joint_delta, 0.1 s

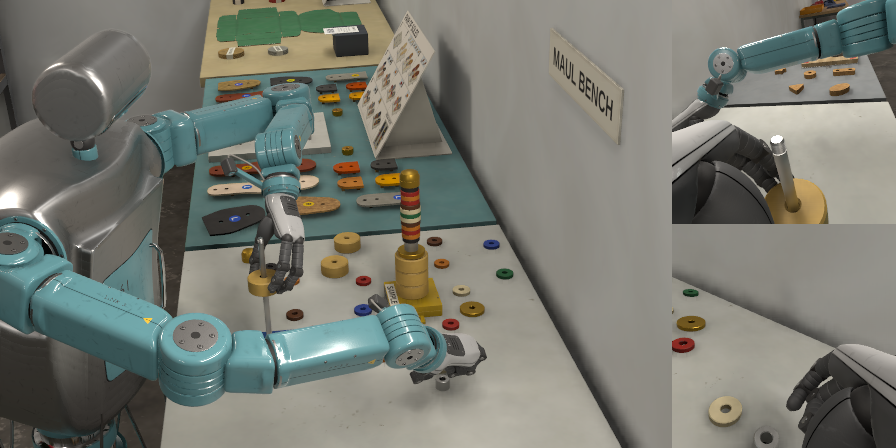R joints 88 16 -79 52 103 -46 3, 675 -15 30, -23 44 -87, 87 49 2, 24, tips 16 20 106, 17 73 107, 6 43 74. L joints 102 53 -83 136 84 -49 57, 379 40 150, -32 -38 -87, -77 64 0, 47, tips 15 -16 124, 21 -78 125, 4 -78 125. Torso joints 193. Base. Camera 844 -1277 902, -23 87 -43, 97 23 -5

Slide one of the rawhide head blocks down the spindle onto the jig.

R499499501498501500498499t500500500i500500500m500500500 L424502452498387543503485t501482497i499511498m500505499
